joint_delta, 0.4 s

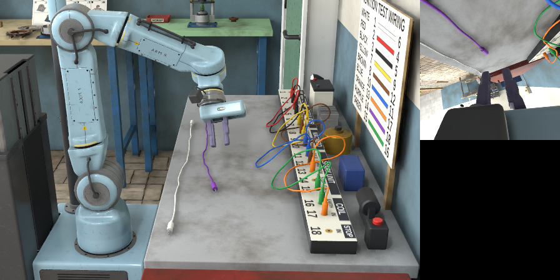R joints -4 -9 3 124 -65 81 -83, 364 -83 93, 11 -62 -78, 98 -5 18, 21. Torso joints 276. Base. Camera 412 -1302 597, -5 92 -38, 100 4 -1

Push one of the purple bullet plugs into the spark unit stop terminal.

R503492506584412470463500 B500500500
